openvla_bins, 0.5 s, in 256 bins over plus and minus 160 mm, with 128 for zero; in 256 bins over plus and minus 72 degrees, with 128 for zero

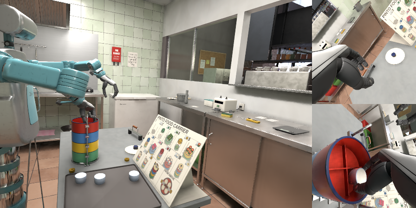R -353 105 996, 24 97 4, 36 -13 92, 27, tips 15 17 124, 15 74 125, 6 45 63. L -310 -55 1226, -6 99 16, -98 -3 -17, 34, tips 15 -22 124, 21 -71 125, 4 -71 125. Base. Camera 1279, 6 -99 -16

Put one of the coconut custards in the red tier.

128 130 129 128 128 128 87 127 119 129 127 138 129 128 128 128 128 128 128 128 128 128 91 128 128 128 128 128 128 128 128 128 128 128 128
